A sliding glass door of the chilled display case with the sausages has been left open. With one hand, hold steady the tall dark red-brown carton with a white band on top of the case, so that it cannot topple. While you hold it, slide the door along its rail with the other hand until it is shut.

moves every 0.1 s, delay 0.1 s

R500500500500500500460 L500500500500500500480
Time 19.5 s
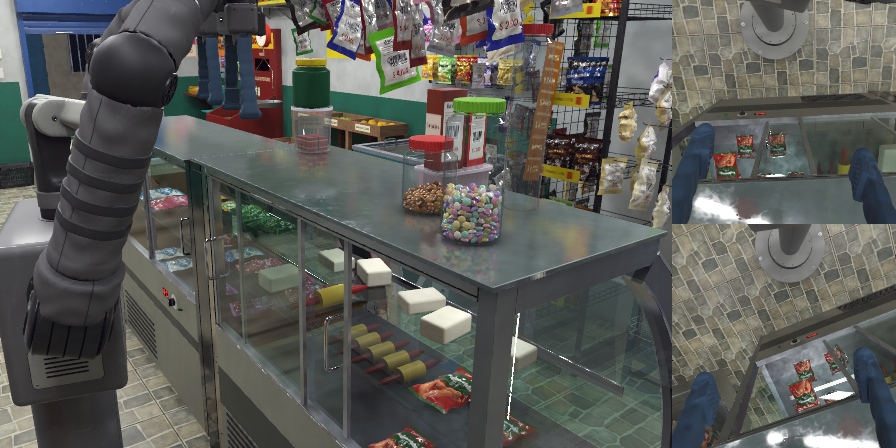C517 R458526502500600500463500593124e437506435 L434526555500600500463500593124e373506589

R500502502500502503460 L504501502502502499500
R500505506501504507460 L511502506504505496500
R500510511501508514500 L522505511509510494500
R500515516502512520460 L532506516513515491500
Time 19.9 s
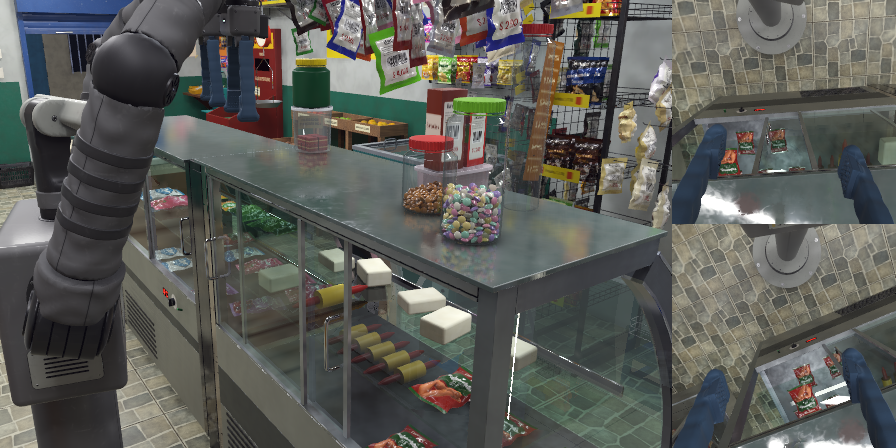C517 R458527503495600501466498594092e437506436 L437526556503600503466498594104e374506589

R501522522502516526460 L539508519517519490500
R501527526503519529500 L545508521519522490500
R502532530503522530500 L548508523522524491500
R503537532504524530500 L549508524523525493500
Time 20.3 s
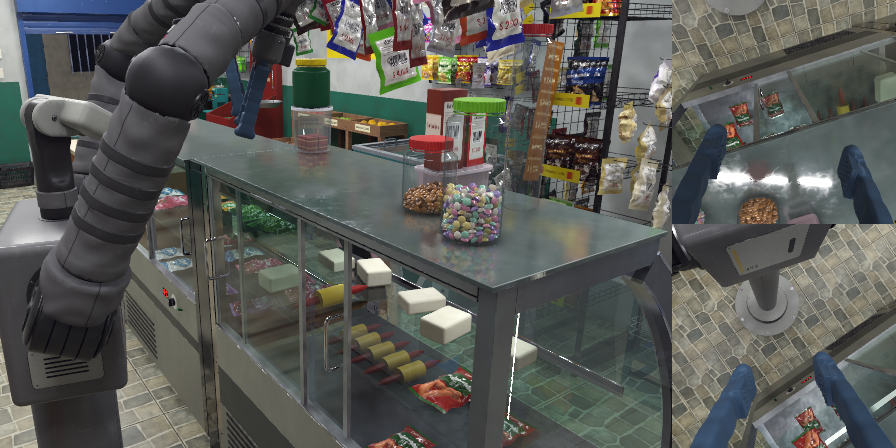C517 R458533510469595506484489598055e446510439 L448529562515597518485484598104e378507589

R504541534504524528500 L548507523525525495500
R506544535504524526500 L548507523525525497500
R506546536503525523500 L548506522526524499500
R507549535503525521500 L547506522526524501500
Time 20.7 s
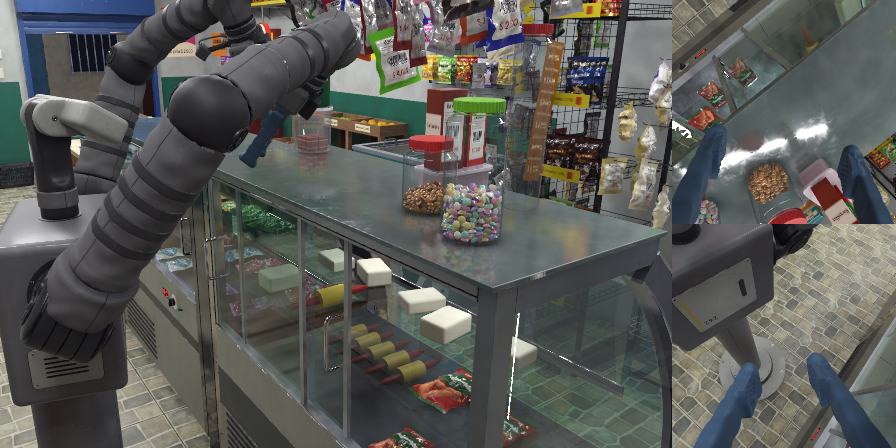C517 R459549523440576524521486597044e459518436 L468532571531586541516453587104e384508589

R508552535503526518500 L546505522526523502500
R510554535503526517500 L546505522526523504500
R510556534503527516500 L546505522527522505500
R510557533502527515500 L545505522527522506500
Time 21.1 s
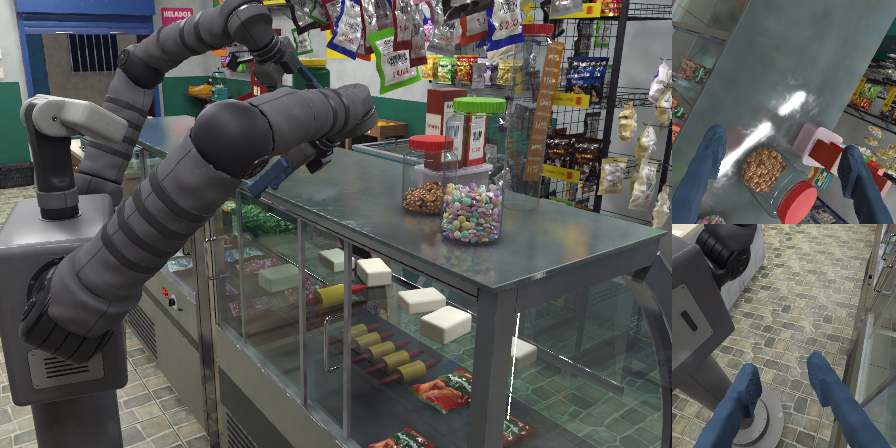C517 R462568536435561545552493585044e466525432 L484534579542572556539430560104e390510588

R511559532502528513500 L545504521527521507500
R512560531501528512500 L544504521528520508500
R513560529500529512500 L544503521528519509500
R513560528500529512500 L544503521528519510500
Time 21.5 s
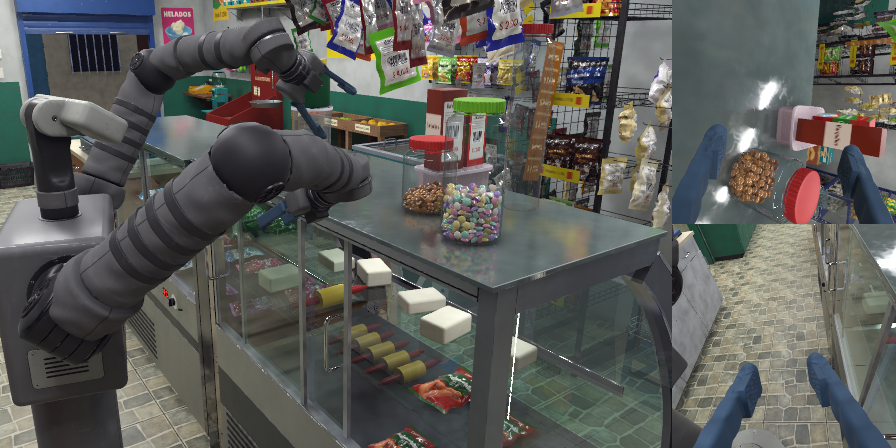C517 R466589547444549567578503563044e472532429 L501535587551556565557421522104e397512588

R513559526499529510500 L543503521528518510500
R513558524498529509500e522532500 L542503521529517511500
R513555521496528508500e522536501 L542503521529517511500
R512551519496527508500e523539502 L542502521529516511500
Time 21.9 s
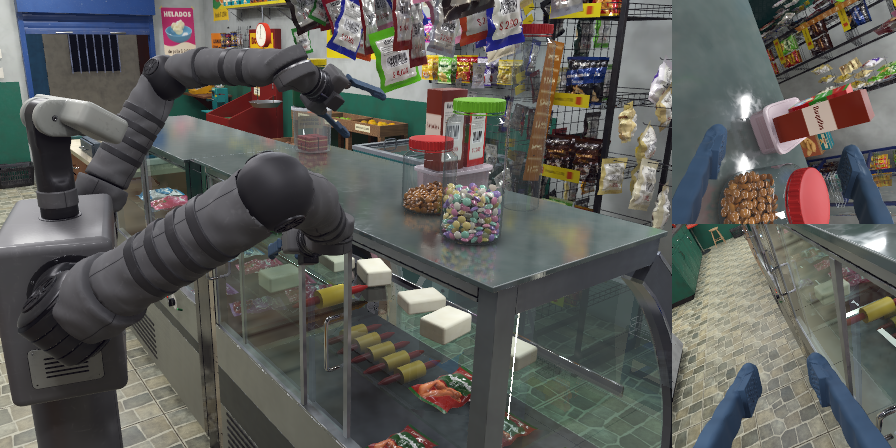C517 R470607556461544581592514537044e479541430 L514536593559542569567427487104e403516588

R512546517495526506500 L541502522530515511500
R511543514494525505500 L540502521530515512500
R511540511493524504500e522556500 L540502521530514512500
R510538509493524503500e520560503 L540501522530514511500
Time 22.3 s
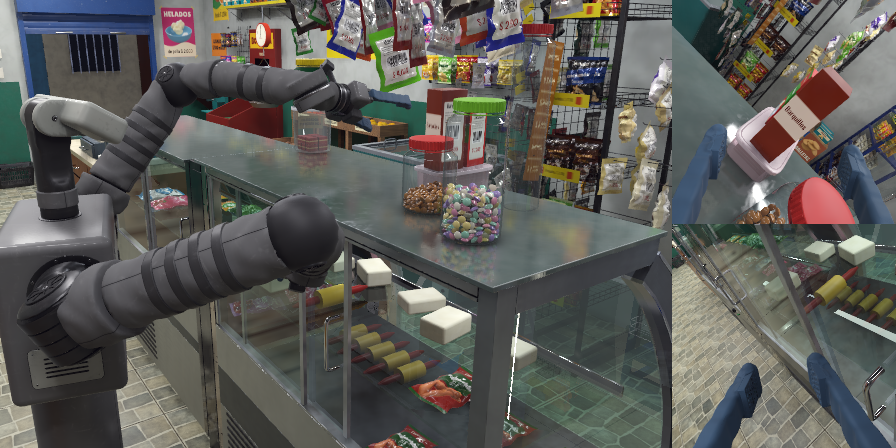C517 R475626563486547587597525502044e487555431 L531537601568524569571453447104e409520589

R510535507492523502500 L538502522530513510500
R510530506493522502500 L535501520528511509500
R508523506494519501500 L528501517523509508500
R507518504495515501500 L521500513518507506500
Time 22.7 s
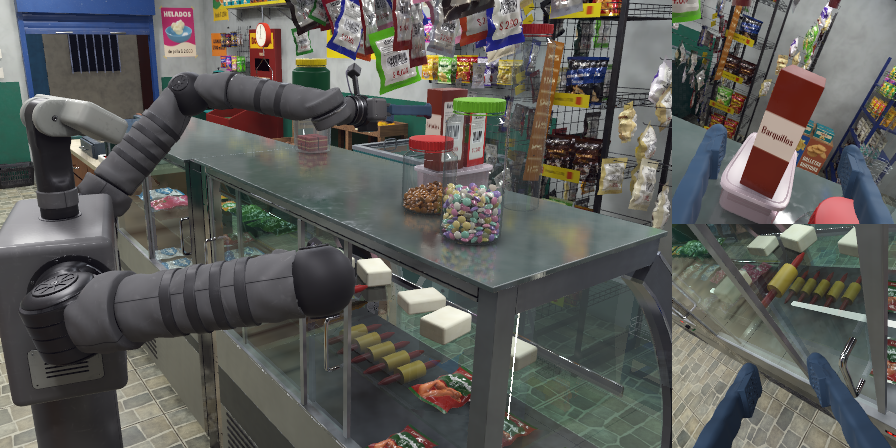C517 R478638565508555583592527473044e493573434 L544538608576510565565485426104e415525592

R504511502496509500500 L513499508511505503500
R502505501498505500500 L506500505506502501500
hold
hold
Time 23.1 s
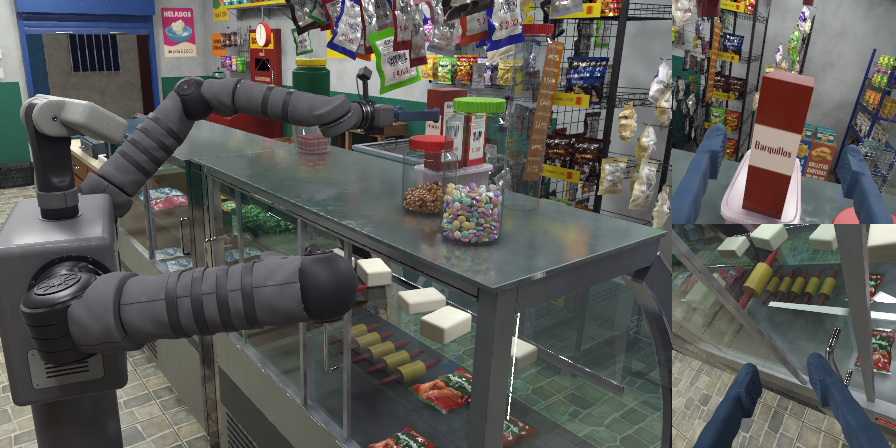C517 R480642566517559579589526462044e494577439 L549538611579505562562498421104e417528593

hold
R501504501498503500500 L507501507500501500500e503503500
R503509501497507500500 L514502513500502500500
R505516502494513499500 L523503521501503501500
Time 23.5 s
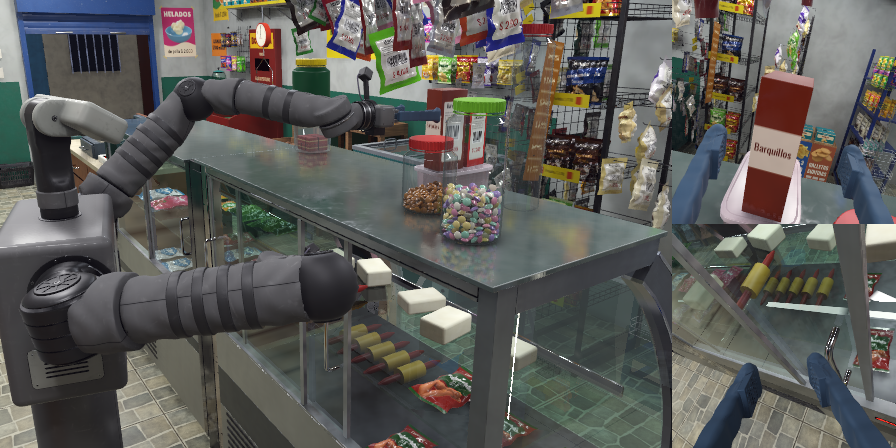C517 R480643566519559578588526460044e494577440 L550538612579505561561498421104e417528593

R508520502491518499500e498494539 L529504525501505501500
R509524502488523498500e493487555 L532503527501506500500
R511526502485527497500e488482566 L533503527501507500500
R510525500484527496500e483483570 L530503523501508500500
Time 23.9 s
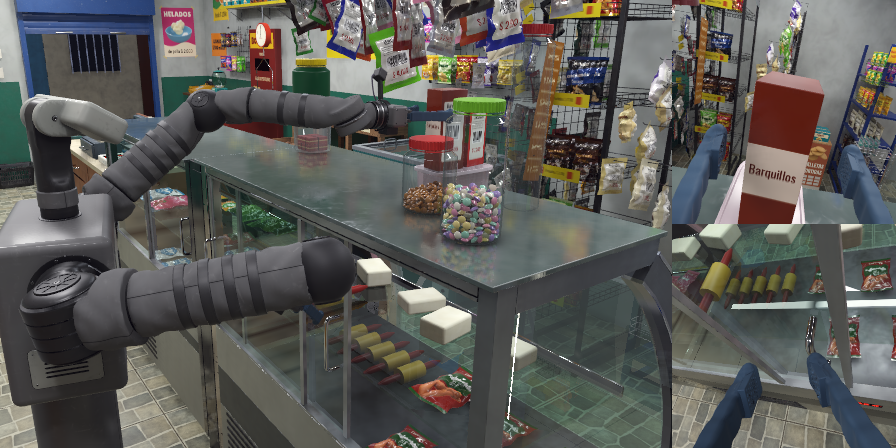C517 R483650567535567565577519439044e493576451 L560539621582505557557499418104e423535595

R509520499485525495500 L527502518501508500500
R506515498488520495500 L520501513501506499500
R505510498491514496500 L514500508500505499500
R503505498495508498500 L508500504
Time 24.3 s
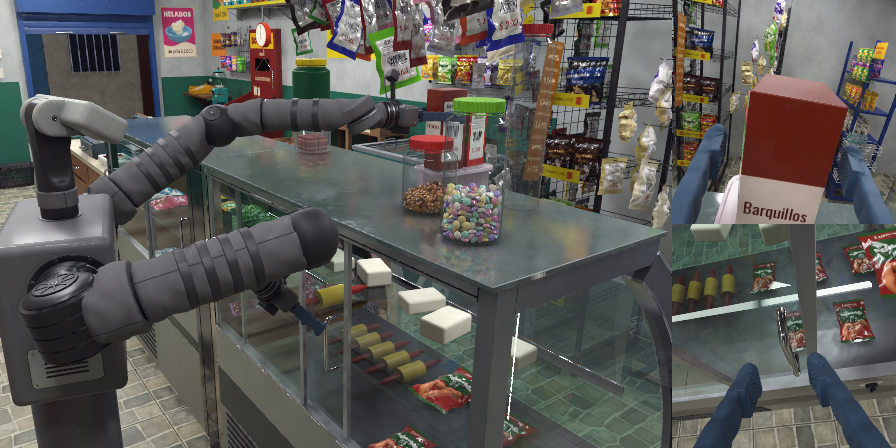C517 R486657567554574541557504418044e487571474 L569540627586505550550500414104e429544597

hold
R500501500499501500500
hold
hold
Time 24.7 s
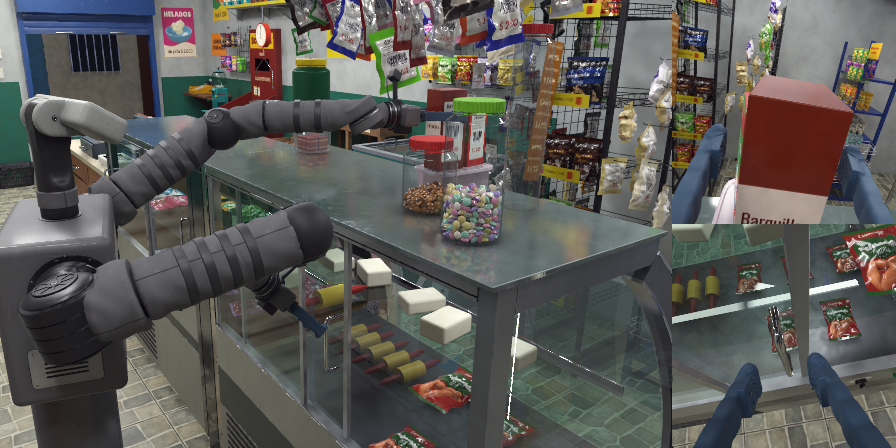C517 R486658567557574536553500415044e485571479 L570540628587505548548500413104e430546597

R506508503 L500500500501500500460
R512515507 L500500500501500500460
R517522510 L500500500500500500460
R518524512
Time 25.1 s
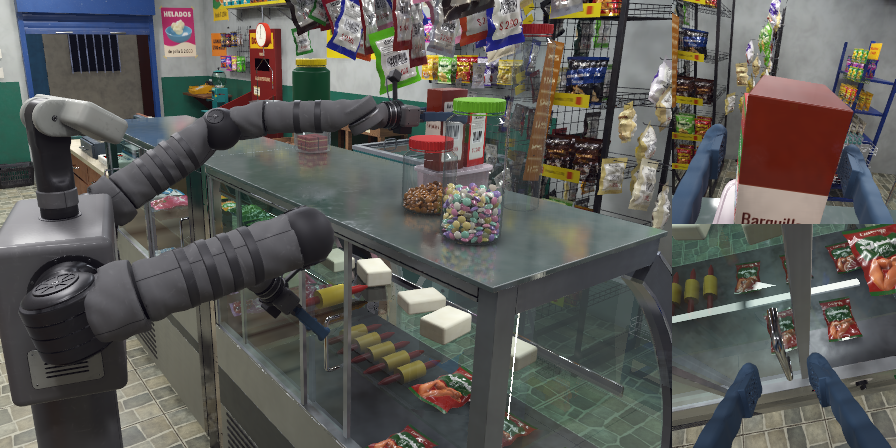C517 R489661568557574535553500415044e485573479 L570540628587504548548500413104e430546597

R516521510
R512516508 L500500500500500500467
R507509504
hold
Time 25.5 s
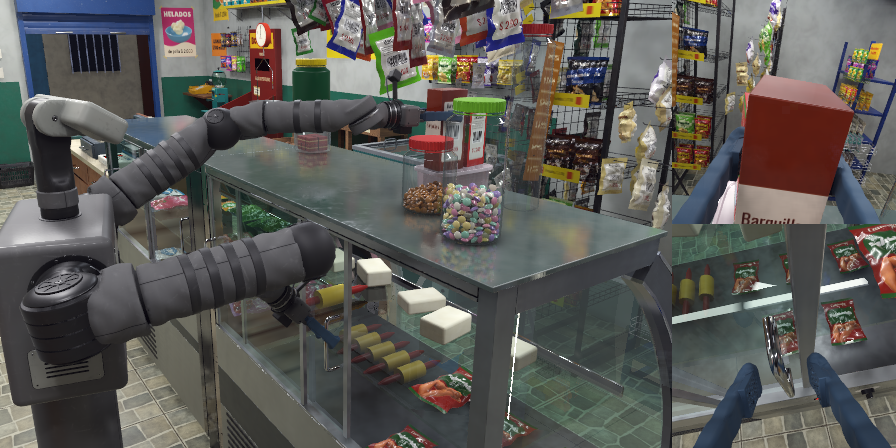C517 R494668571557574535553500415044e486580481 L570540628587504548548500413064e430546597

hold
hold
hold
L500500500500500500493
